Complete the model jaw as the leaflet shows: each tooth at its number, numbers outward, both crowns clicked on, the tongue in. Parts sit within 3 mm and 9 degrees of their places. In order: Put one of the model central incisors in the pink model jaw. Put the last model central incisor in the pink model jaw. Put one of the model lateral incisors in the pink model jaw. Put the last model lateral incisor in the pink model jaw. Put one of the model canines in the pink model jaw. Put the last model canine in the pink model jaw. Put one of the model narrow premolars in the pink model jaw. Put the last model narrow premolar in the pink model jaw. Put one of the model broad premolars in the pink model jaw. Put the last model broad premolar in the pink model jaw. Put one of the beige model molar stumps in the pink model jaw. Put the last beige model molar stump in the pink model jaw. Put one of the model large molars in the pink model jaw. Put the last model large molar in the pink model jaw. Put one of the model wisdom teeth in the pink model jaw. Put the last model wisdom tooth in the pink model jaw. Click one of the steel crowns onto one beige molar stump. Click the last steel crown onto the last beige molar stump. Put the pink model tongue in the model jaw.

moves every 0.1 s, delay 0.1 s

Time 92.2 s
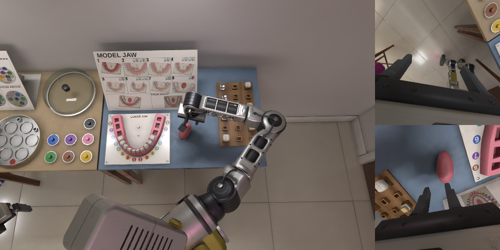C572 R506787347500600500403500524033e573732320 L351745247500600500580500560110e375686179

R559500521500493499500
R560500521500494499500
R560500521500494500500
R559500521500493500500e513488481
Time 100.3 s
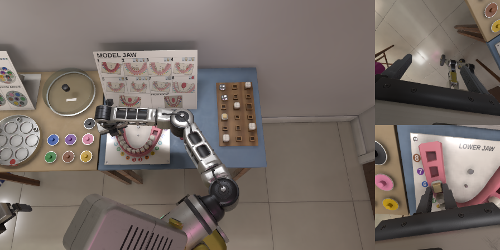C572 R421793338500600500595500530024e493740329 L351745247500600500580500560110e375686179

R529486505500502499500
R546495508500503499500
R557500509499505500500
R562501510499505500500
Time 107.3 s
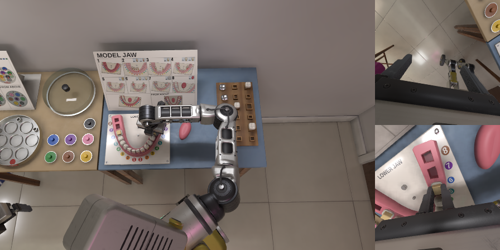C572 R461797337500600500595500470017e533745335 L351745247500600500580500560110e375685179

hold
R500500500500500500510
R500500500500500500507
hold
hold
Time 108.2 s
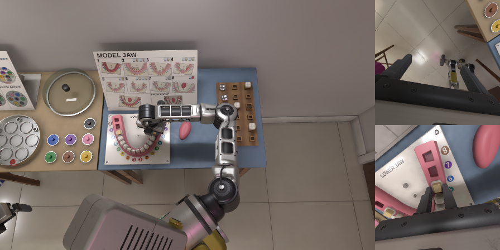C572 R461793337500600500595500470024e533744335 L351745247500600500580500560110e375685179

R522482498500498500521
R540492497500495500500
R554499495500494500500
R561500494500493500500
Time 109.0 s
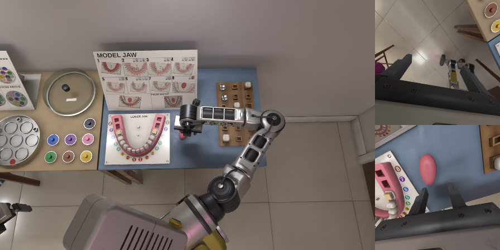C572 R502787334499600500599501485045e570733323 L351745247500600500580500560110e375686179

R564501495500493500500
R564502495499493500500e538465444
R557506495500493499500
R544512496500495499500
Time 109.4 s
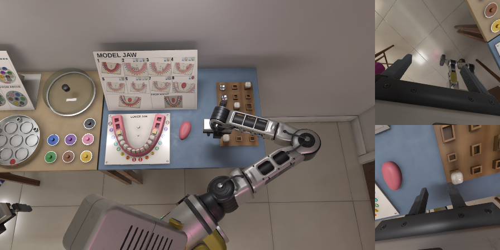C572 R530788331499600500600501496045e590717300 L351745247500600500580500560110e375685179

R528515497500497499500
R512513500
R503508500
hold
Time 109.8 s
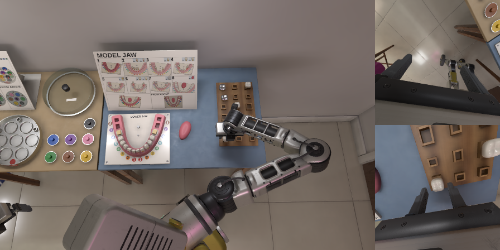C572 R540794330500600500600500500045e594711290 L351745247500600500580500560110e375685179

R500500500
R500500500
hold
R500504500
R500510501
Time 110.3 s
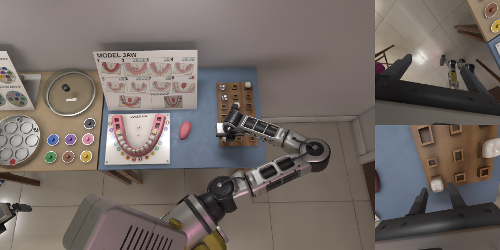C572 R540794330500600500600500500045e594711290 L351745247500600500580500560110e375685179

R500514501
R500514500
R500509500
R500504500
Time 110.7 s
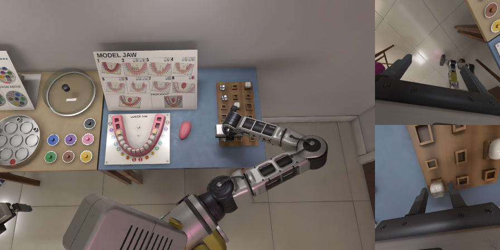C572 R540800330500600500600500500045e593712293 L351745247500600500580500560110e375685179

hold
hold
R500500500500500500460
R500500500500500500460
R500500500500500500460
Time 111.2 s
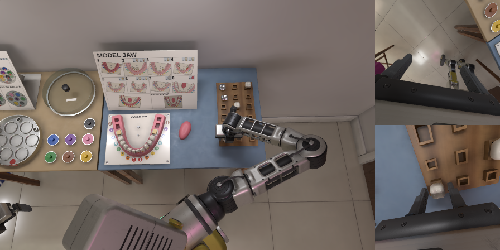C572 R540800330500600500600500500031e593713293 L351745247500600500580500560110e375685179

R500500500500500500490
R500500500500500500490
R500500500500500500490
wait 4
R500491500
R499481500
R493468501500505500500
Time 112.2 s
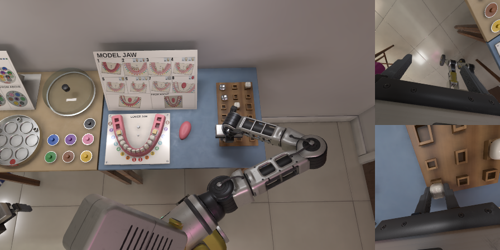C572 R540799330500600500600500500028e593712293 L351745247500600500580500560110e375685179

R484460502500511500500
R467466504499522500500
R450478506499534500500
R440490508500541500500
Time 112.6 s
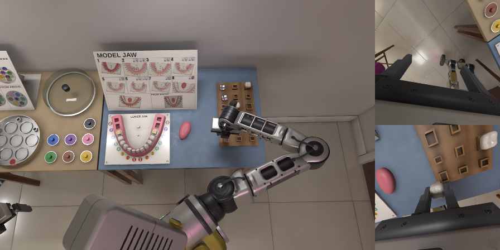C572 R532784331500600500598500482028e593713294 L351745247500600500580500560110e375685179

R437497508500543500500
R436500507500544501500
R435500508501544501500
R435500508501544500500e440525539
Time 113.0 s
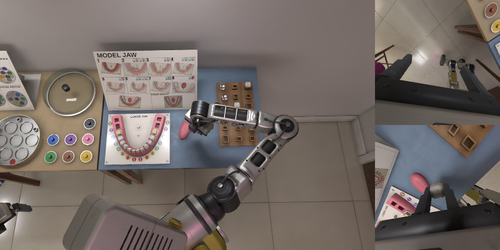C572 R506781335500600499568499427028e576729318 L351745247500600500580500560110e375685179

R436500507500544500500e436517532
R436500507501544500500
R436500508501545501500
R436500508501545501500
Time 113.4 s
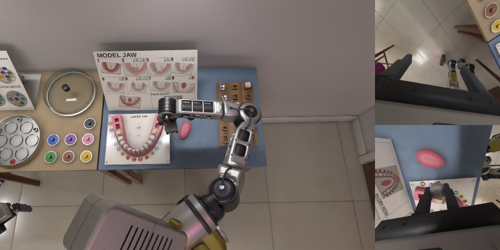C572 R477781338501600500508500400028e548738333 L351745247500600500580500560110e375686179

R436501507500544501500
R436500507501544501500
R436500508501544500500
R436501508501544501500
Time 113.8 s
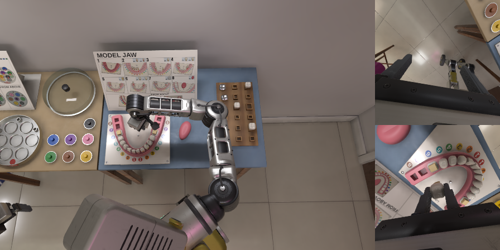C572 R449781342501600500444500417028e519741336 L351745247500600500580500560110e375686179

R439502508501542501500
R451504507501534501500
R464506505501524501500
R481506504501514501500
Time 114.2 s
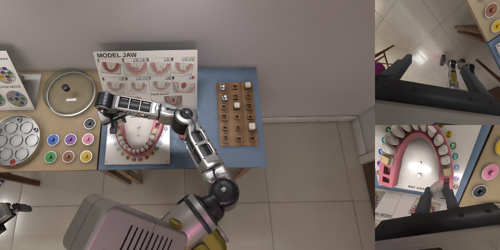C572 R424782345501600499407501464028e493738329 L351745247500600500580500560110e375686179

R493504502
hold
hold
hold
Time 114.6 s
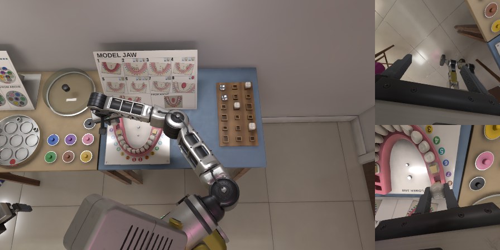C572 R418784346500600500403500476028e487737326 L351745247500600500580500560110e375686179

R500508501
R500516501
R500520501
R500519500
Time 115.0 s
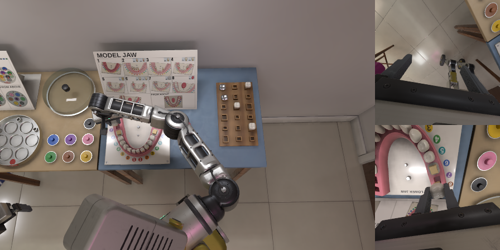C572 R418787346500600500403500476028e487739326 L351745247500600500580500560110e375686179

R500517500
R500515500
R500513500
R501510501
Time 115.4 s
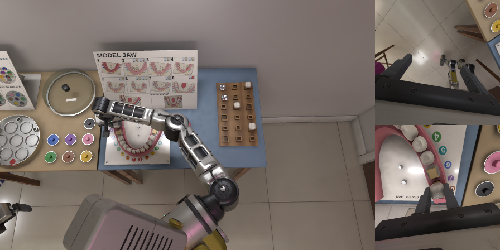C572 R418795346500600500403500475028e487742325 L351745247500600500580500560110e375686179

R500506501
R500502501
hold
hold
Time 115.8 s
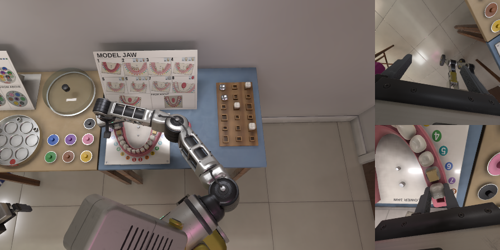C572 R419798346500600500403500476028e487744325 L351745247500600500580500560110e375686179

R500501501500500500510
R500501501500500500508
hold
hold
R500495499
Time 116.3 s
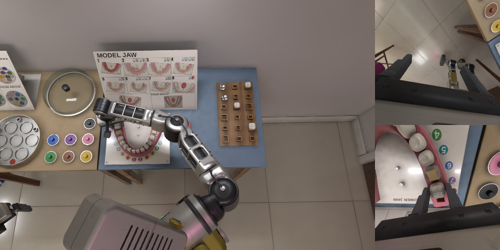C572 R419798346500600500403500476036e487744324 L351745247500600500580500560110e375686179

R500487500
R503479500
R509475500
R522479500500501500509
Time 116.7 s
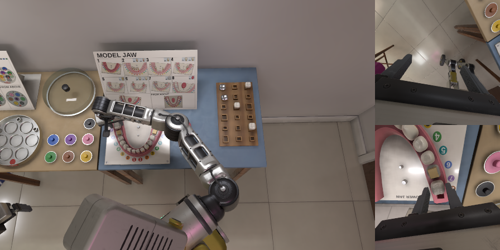C572 R419793346500600500403500476036e488742326 L351745247500600500580500560110e375686179

R540490500500502500500
R554498499500503500500
R562501499499503500500
R565501499499503500500
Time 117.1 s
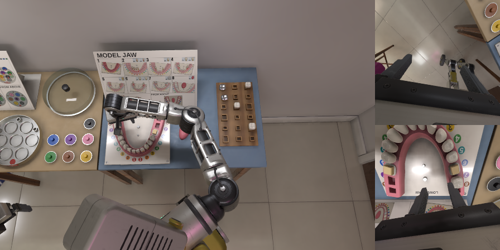C572 R435787346500600501402500478045e505743333 L351745247500600500580500560110e375686179

R566501499499503499500
R567501499499503499500
R566500499499503499500
R566500499499503499500
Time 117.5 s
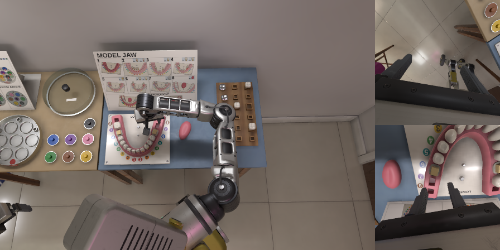C572 R463787345499600501401500483045e534744335 L351745247500600500580500560110e375686179

R566501499499503500500
R566501499499503500500
R566500499500503499500
R565500499500503499500
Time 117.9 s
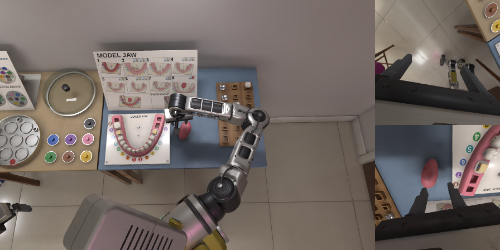C572 R492787345499600500401499487045e562739327 L351745247500600500580500560110e375686179

R565500499499503500500
R565500499499503500500
R565500499500503500500
R565500500500503500500
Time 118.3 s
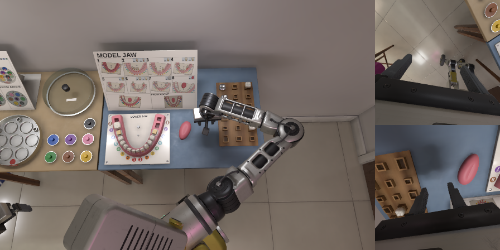C572 R521787344500600500400500492045e584723310 L351745247500600500580500560110e375686179

R565500500500503499500
R565500499500503499500
R565501499500504500500
R557506499500503500500e506488475
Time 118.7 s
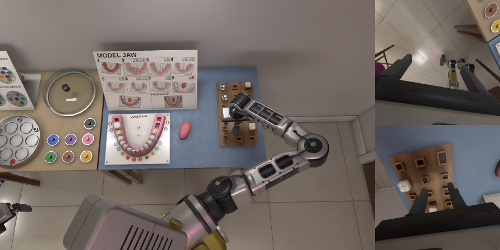C572 R550787343500600500400500496045e592707291 L351745247500600500580500560110e375686179

R544513500500502499500
R528515500
R513513500
R503508500
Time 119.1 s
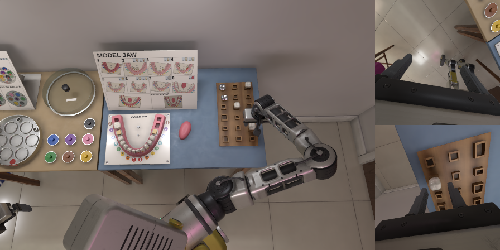C572 R569792343500600500400500500045e594703284 L351745247500600500580500560110e375686179

R500503500500500500500
hold
hold
R499507500
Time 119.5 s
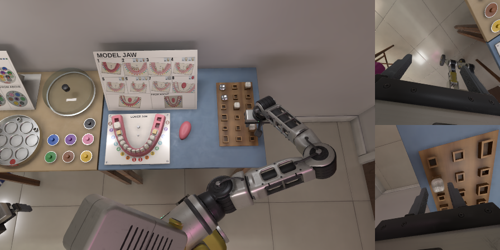C572 R570794343500600500400500500045e594704284 L351745247500600500580500560110e375686179

R499514500
R500515500
R500511500
R500506500
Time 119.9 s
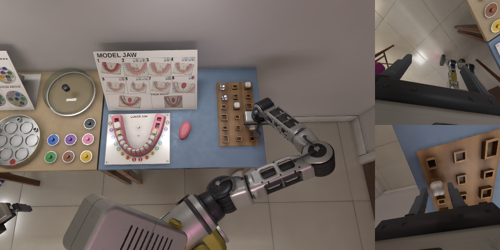C572 R570798343500600500400500500045e594705287 L351745247500600500580500560110e375686179

hold
hold
R500500500500500500460
R500500500500500500460
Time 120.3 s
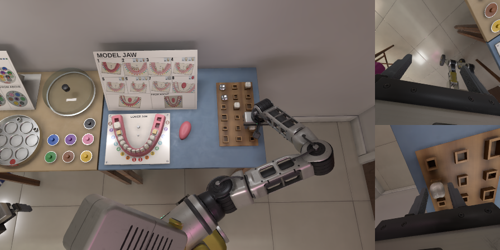C572 R570800343500600500400500500045e594705287 L351745247500600500580500560110e375686179

R500500500500500500471
hold
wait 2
R500492500
R499482500
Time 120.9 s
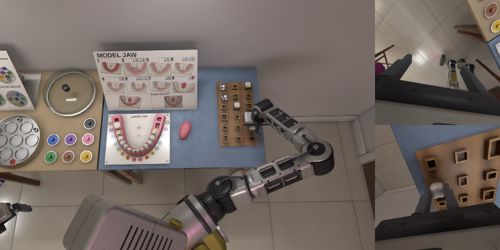C572 R570800343500600500400500500028e594705287 L351745247500600500580500560110e375686179

R493468500500501500500
R484459500e502495489
R467465501500502500500
R451477501500503500500
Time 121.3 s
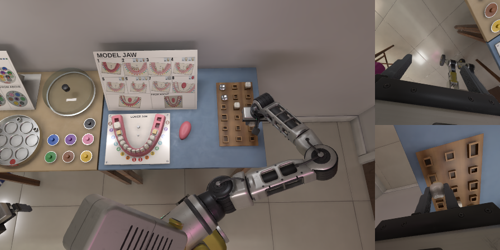C572 R565785343500600501400500501028e594703283 L351745247500600500580500560110e375685179

R441490501499504500500
R438498502499504500500
R437501502500504500500
R436500501500504501500
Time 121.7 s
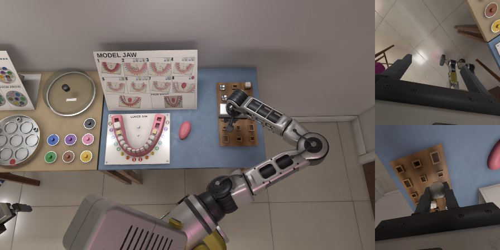C572 R539781344501600500400501507028e592708294 L351745247500600500580500560110e375685179

R436500501500504501500
R436500501500504500500
R436500502500505500500
R436500502500505501500e446540539
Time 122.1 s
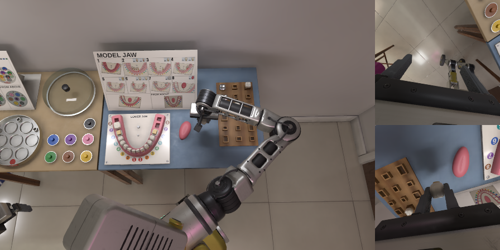C572 R511781345501600500401501513028e580727314 L351745247500600500580500560110e375685179

R436501501500504501500e442531533
R436500501501503500500e440525527
R436501501501504500500e439511523
R439502501500504500500e444499518
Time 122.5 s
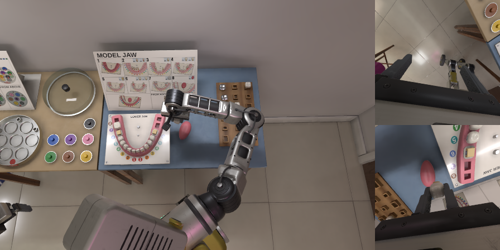C572 R483781346500600500402500520028e555742329 L351745247500600500580500560110e375685179

R451503501500503501500e455494512
R465505500
R482506500
R494504500
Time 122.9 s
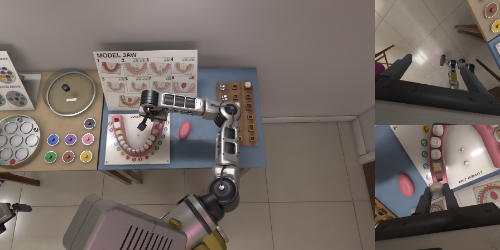C572 R464783346500600500403500523028e535742335 L351745247500600500580500560110e375686179

hold
R500501500
hold
R500500500500501500500
hold
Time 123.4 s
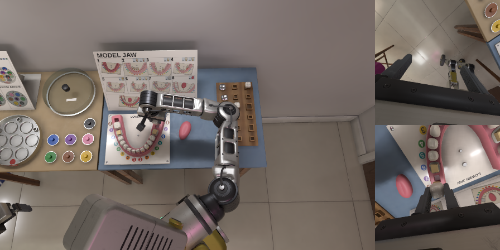C572 R463784346500600500403500524028e533742335 L351745247500600500580500560110e375686179

R500500500
R500501500
R500508500
R501515500
R501519500
